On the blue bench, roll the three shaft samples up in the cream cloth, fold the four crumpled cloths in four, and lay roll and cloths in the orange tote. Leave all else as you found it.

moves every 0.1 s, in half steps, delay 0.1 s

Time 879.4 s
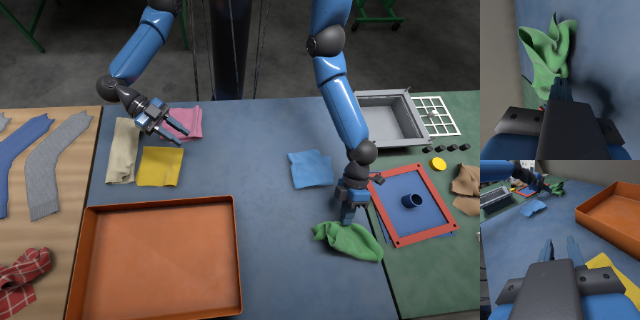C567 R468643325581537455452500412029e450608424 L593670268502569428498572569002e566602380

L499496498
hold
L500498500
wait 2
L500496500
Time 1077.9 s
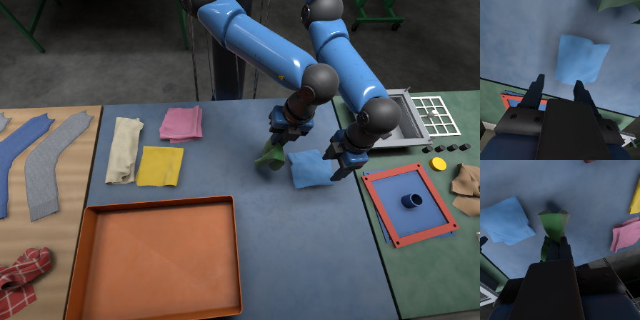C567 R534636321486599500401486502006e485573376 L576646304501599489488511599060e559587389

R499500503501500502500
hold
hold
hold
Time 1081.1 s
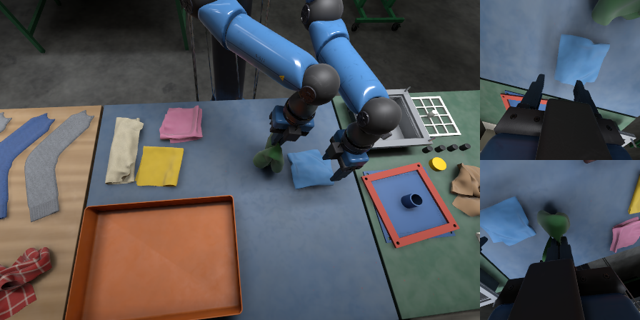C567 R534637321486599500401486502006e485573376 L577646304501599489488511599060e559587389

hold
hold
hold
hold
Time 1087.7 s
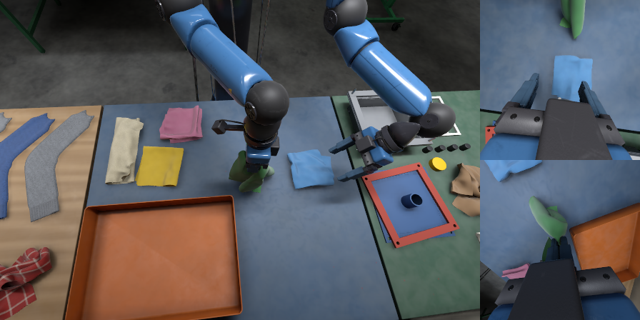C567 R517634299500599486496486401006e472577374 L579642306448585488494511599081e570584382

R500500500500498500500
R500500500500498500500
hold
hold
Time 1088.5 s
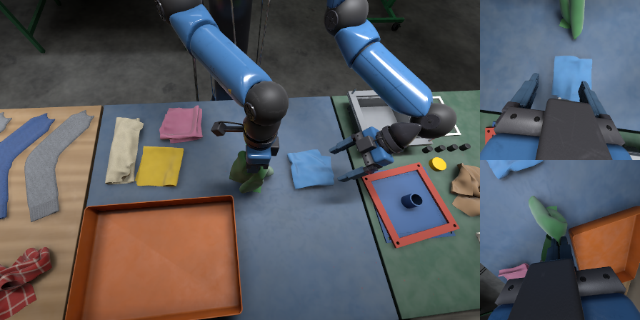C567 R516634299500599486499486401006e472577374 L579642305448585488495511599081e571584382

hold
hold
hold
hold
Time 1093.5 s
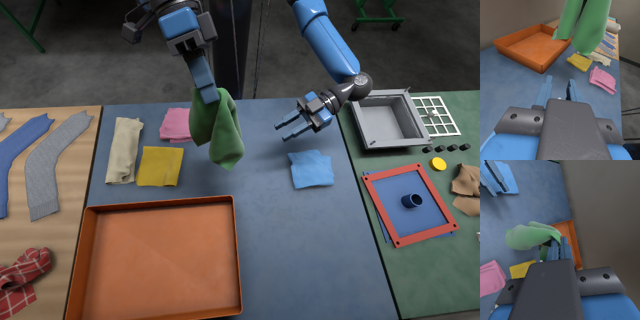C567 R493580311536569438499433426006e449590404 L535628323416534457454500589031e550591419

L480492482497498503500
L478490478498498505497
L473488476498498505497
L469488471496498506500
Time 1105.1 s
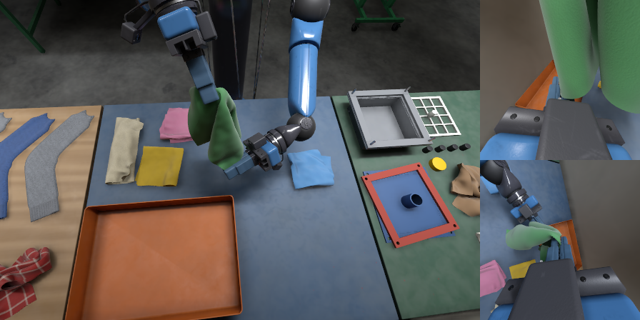C567 R493580311536569438499433426006e449590404 L499627293416511447461556573006e552590398

hold
hold
hold
hold
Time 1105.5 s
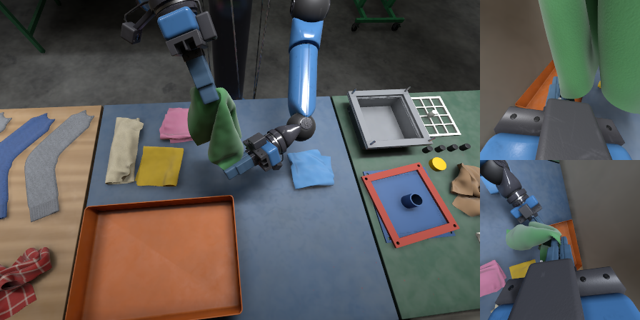C567 R493580311536569438499433426006e449590404 L499627293416511447461556573006e552590398

hold
hold
hold
hold
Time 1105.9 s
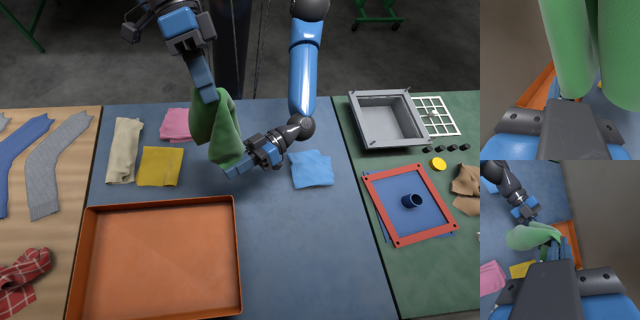C567 R493580311536569438499433426006e449590404 L499627293416511447461556573006e552590398

hold
hold
hold
hold
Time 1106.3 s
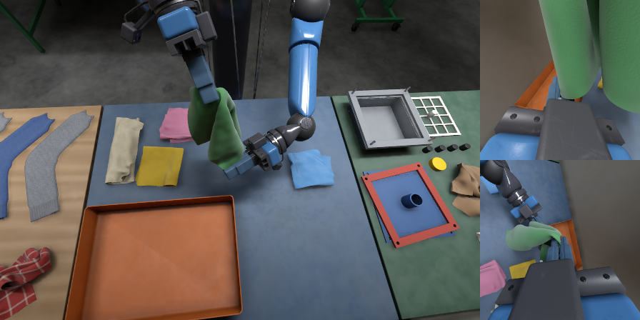C567 R493580311536569438499433426006e449590404 L499627293416511447461556573006e552590398

hold
hold
hold
hold
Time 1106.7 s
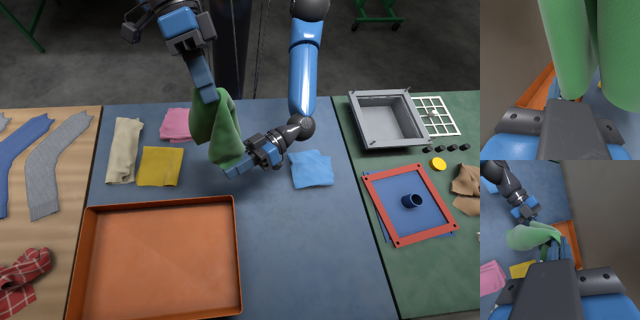C567 R493580311536569438499433426006e449590404 L499627293416511447461556573006e552590398

hold
hold
hold
hold
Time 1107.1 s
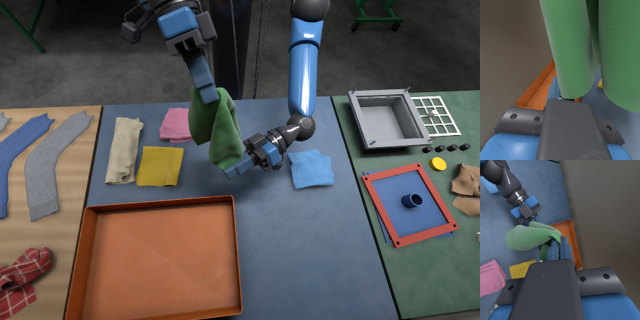C567 R493580311536569438499433426006e449590404 L499627293416511447461556573006e552590398

hold
hold
hold
hold
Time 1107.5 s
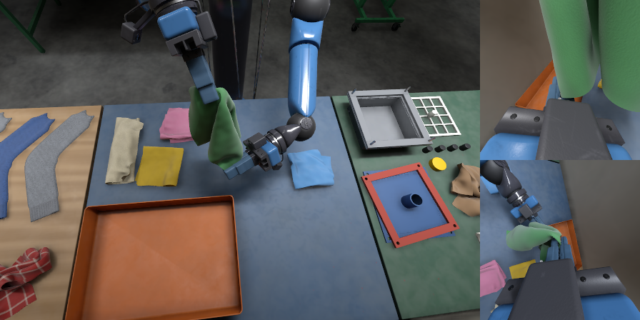C567 R493580311536569438499433426006e449590404 L499627293416511447461556573006e552590398

hold
hold
hold
hold
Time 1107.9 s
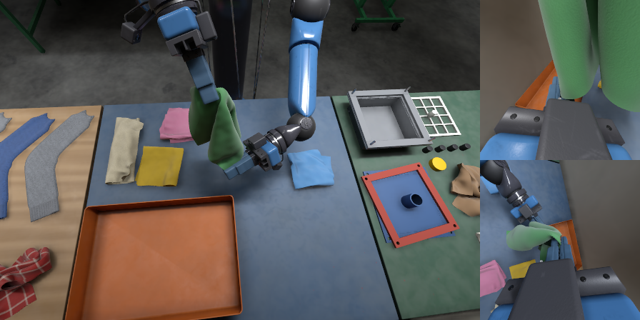C567 R493580311536569438499433426006e449590404 L499627293416511447461556573006e552590398

hold
hold
hold
hold
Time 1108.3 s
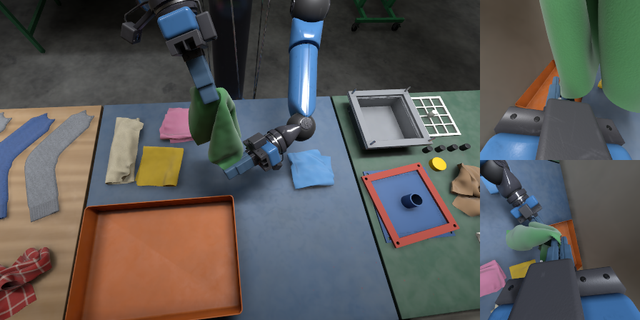C567 R493580311536569438499433426006e449590404 L499627293416511447461556573006e552590398

hold
R500500500 L501498502503500501500
L503494503510498503500
R498502501 L506492504514496503500
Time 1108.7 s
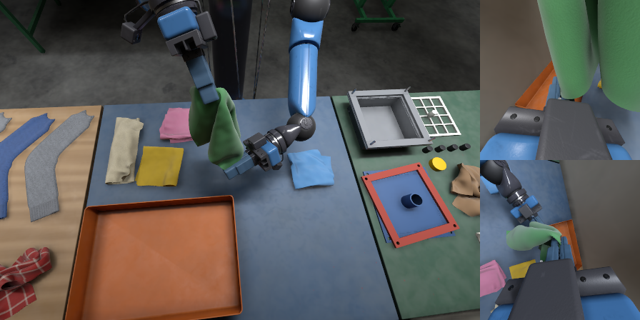C567 R493580311536569438499433426006e449590404 L499627293416511447460554574006e552590398

L509490505519494503500
R498502501 L509486507525494503500
R498502501 L510484509529494503500
R498502501 L512484508530492505500
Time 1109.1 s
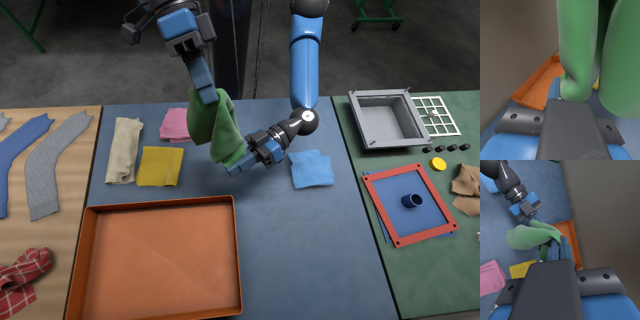C567 R492580311536569438499433426006e449590405 L500624294418517446457543579006e553590402

R498502501 L512484508530492505500
R496502501 L511486511530492505500
R496502500 L511484511529492503500
R494504500 L514480509528490500500
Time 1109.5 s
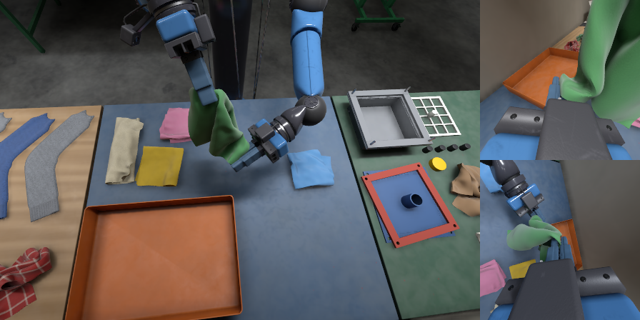C567 R492581311536569438499433426006e449590406 L503621296420527446451523584006e553591406

R492508501 L517476510526488496500
R490510502 L520474512525486492500
R487510501 L522474513527484491500
R487510501 L522474513526482490500
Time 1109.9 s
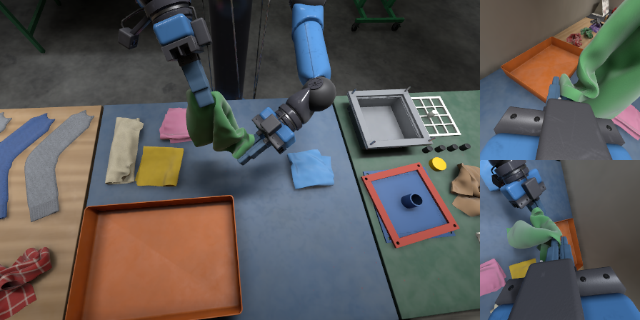C567 R490582311537569438499433425006e448591407 L507616298426540446443507582006e553591410

R489512500 L522474513524482490500
R489512500 L522474513524482490500
R489510500500500500510 L522474513525482492500
R489510500499500498500 L517474510524480495500
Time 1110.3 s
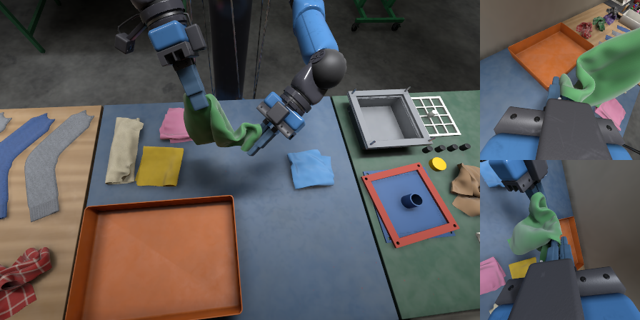C567 R488585311537569438499433425006e447591410 L512611301437556445433497574006e553591412

R489512500499500498509 L513474510523478497500
R489512500 L510474509522478500500
R492510501501502497510 L509474507522478502500
R492510501 L507476508522476500500
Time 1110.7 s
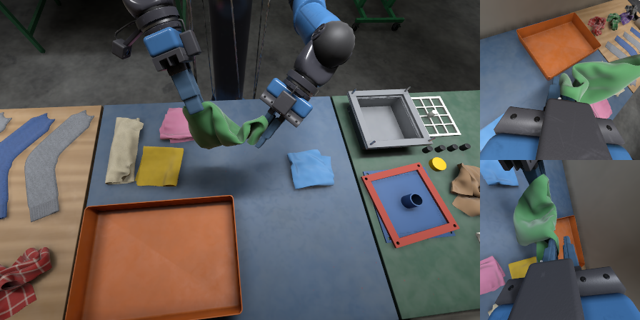C567 R485587311537569437499433426016e446591412 L515605303448566447422487561006e553591410

R491510499501500497516 L508476510522476500500
R489512500501500497500 L510476509520478501500
R490512502501500497512 L509474507520478501500
R492510501501500497500 L508474510522476502500
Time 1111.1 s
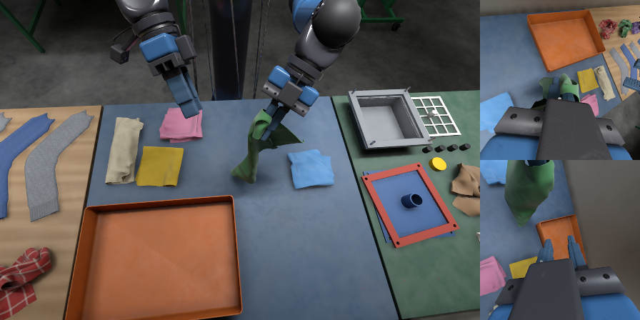C567 R483590311538568438497434425031e445591414 L517600305457574449412478543006e552591406

R492510501503500497503 L506474510522476502500
R489514504503502492500 L506476509519476505500
R486518508506502487500 L504476505516476509500
R486522512507502484500 L504478505515476511500
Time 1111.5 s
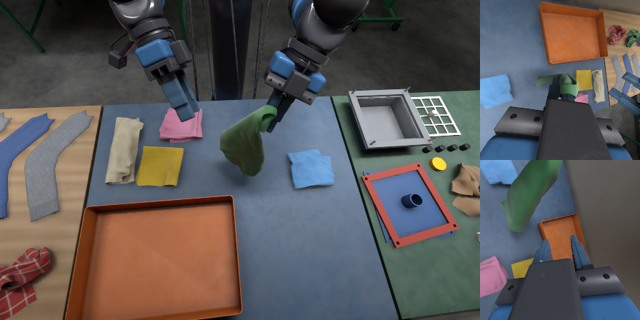C567 R481593311541568439494435424041e445591416 L519594307464581454407471522006e551590400

R484522513509502484500 L504476505514476514500
R484520513509502484500 L502476506512476514500
R484520513509502484503 L501476504514476514500
R486524514510504481500 L503476503514476514500
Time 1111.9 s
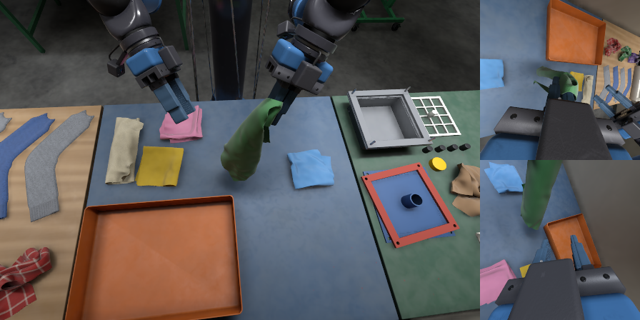C567 R478597314548566442485441420041e445591421 L520589308464582456408461502006e551589397

R486528514510504481500 L503478503514476514500
R489534515511504478500 L501482502513476516500
R491538516511504474497 L500484500514476518500
R492540518513504473500 L500486500514478518500
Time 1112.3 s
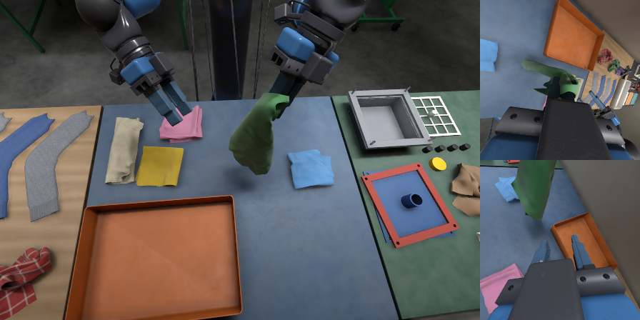C567 R475604317556562446474451417044e446590425 L520584309463583458415452480006e550589393

R491540516513502473500 L500486500512480519500
R495540515513502473500 L500486500512480519500
R499538513515504473497 L500488500511482517500
R501536513515504473500 L501490502510484515500
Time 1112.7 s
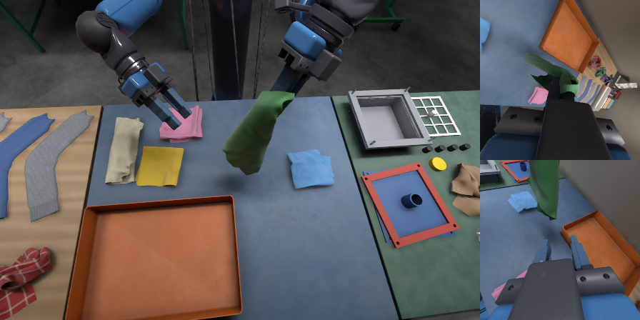C567 R473613321567554450464465413041e448590428 L520581309458581460427443462006e551588391

R503536512513504473497 L501492502510484515500
R506536510513504473500 L499494503510486515500
R510534509513504473497 L499496503508486514500
R509530507512504476500 L501498502507488512500
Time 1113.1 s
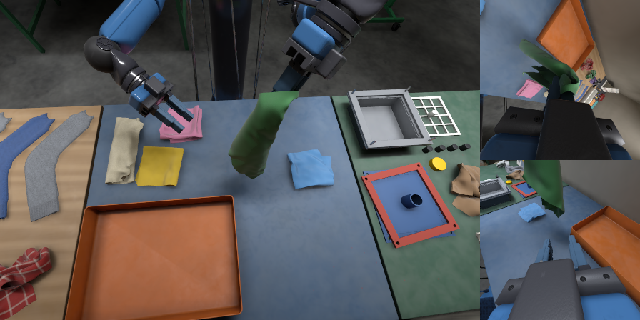C567 R474621323576544453456483412035e449590428 L520580309453579461439439449006e552588390

R509524507512502480500 L501498502506490509500
R509518505507502486500 L500498500504492505500
R508512503504502490500 L500500500501496504500
L500500500501498504500
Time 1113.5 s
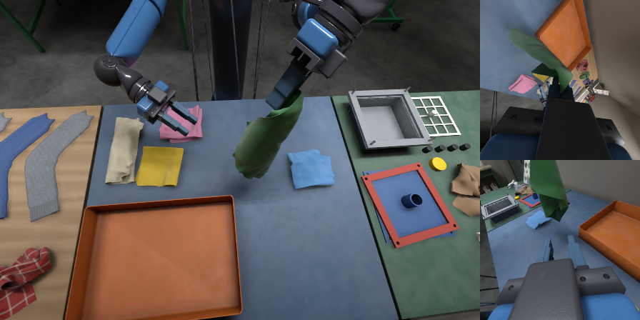C567 R476626324582536454452497412032e449590427 L520579309451578460448437442006e552588391

R501502502
hold
hold
hold
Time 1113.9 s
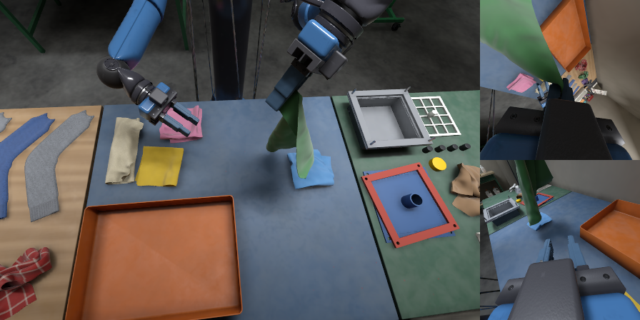C567 R477627325582534454452499412032e449590427 L520579309450577461449437441006e552588391

hold
hold
hold
hold
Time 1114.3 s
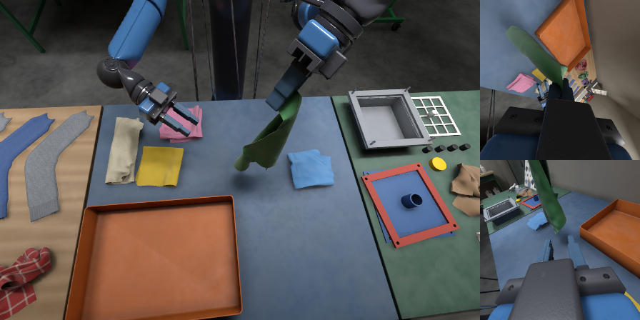C567 R477627325582534454452499412032e449590427 L520579309450577461449437441006e552588391

hold
hold
hold
hold
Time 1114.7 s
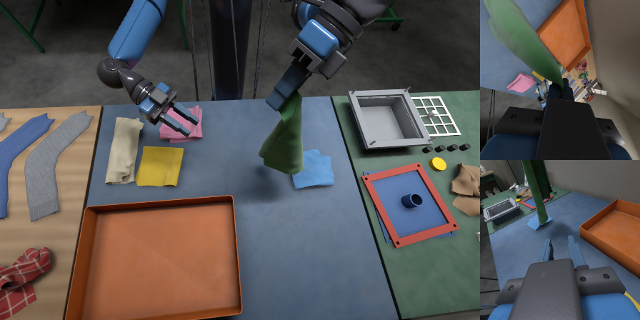C567 R477627325582534454452499412032e449590427 L520579309450577461449437441006e552588391

hold
hold
hold
hold
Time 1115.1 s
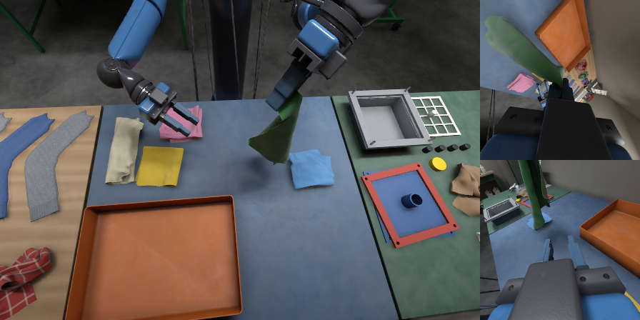C567 R477627325582534454452499412032e449590427 L520579309450577461449437441006e552588391

hold
hold
hold
hold
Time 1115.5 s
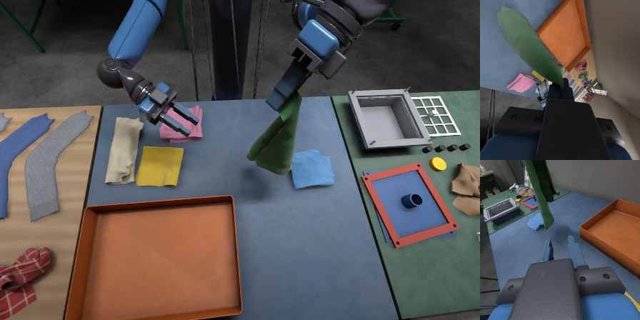C567 R477627325582534454452499412032e449590427 L520579309450577461449437441006e552588391

hold
hold
hold
hold
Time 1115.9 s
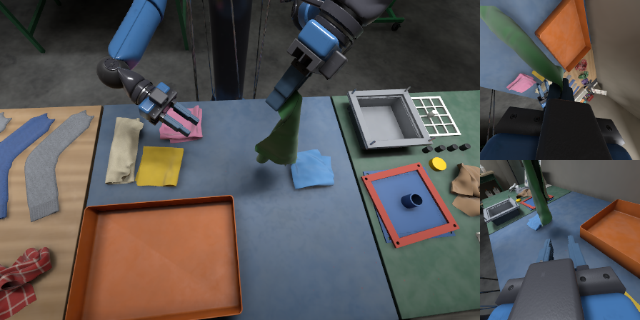C567 R477627325582534454452499412032e449590427 L520579309450577461449437441006e552588391

hold
hold
hold
hold
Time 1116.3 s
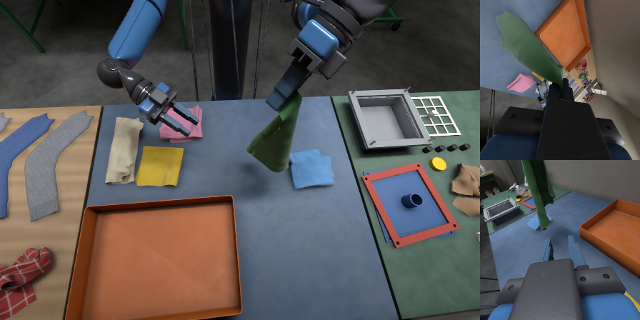C567 R477627325582534454452499412032e449590427 L520579309450577461449437441006e552588391

hold
hold
hold
hold
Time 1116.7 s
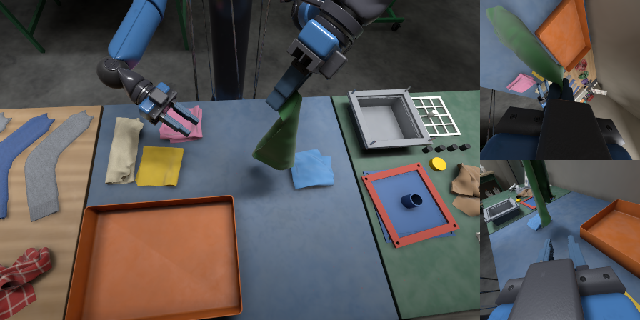C567 R477627325582534454452499412032e449590427 L520579309450577461449437441006e552588391

hold
hold
hold
hold
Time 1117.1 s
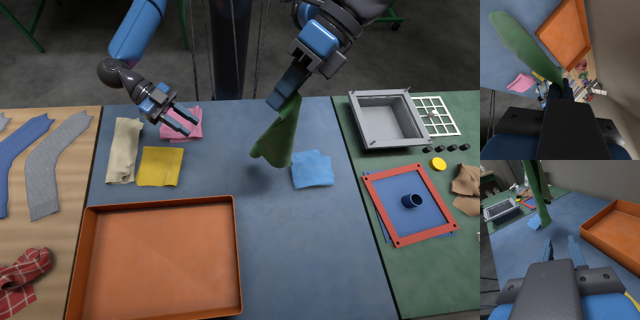C567 R477627325582534454452499412032e449590427 L520579309450577461449437441006e552588391

hold
hold
hold
hold
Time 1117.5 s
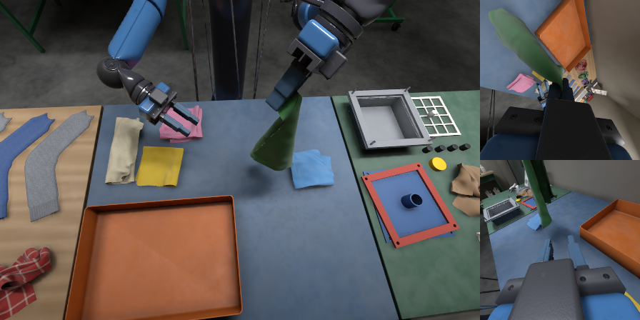C567 R477627325582534454452499412032e449590427 L520579309450577461449437441006e552588391

hold
hold
hold
hold
